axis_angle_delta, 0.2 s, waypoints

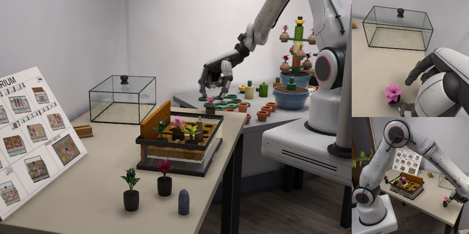R 606 -62 82, -19 38 -91, 95 32 -6, 20, tips 21 34 176, 29 99 178, 8 52 100, -13 48 94, -28 49 85. Base. Camera -567 1185 526, 71 -64 -30, -67 -74 0

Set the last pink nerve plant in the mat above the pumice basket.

position: -0.4 0.8 -2.4; rotation: -0.17 -0.75 -0.64 0.2; thumb: 0.0 0.0 0.0; index: 0.0 0.0 0.0; middle: 0.0 -0.1 0.1; ring: 0.0 0.0 -0.1; little: 0.1 0.0 0.0
base: 0.0 0.0 0.0
